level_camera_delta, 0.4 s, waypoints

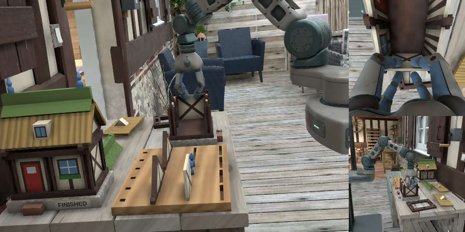R 32 318 1510, -1 100 3, -66 -3 75, 33, tips 0 -26 157, 26 0 157, 0 26 157, -26 0 157. Base. Camera 460, -2 25 97, 100 10 0

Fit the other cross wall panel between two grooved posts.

R497471451499499499506t500497500i502500500m500503500r497500500
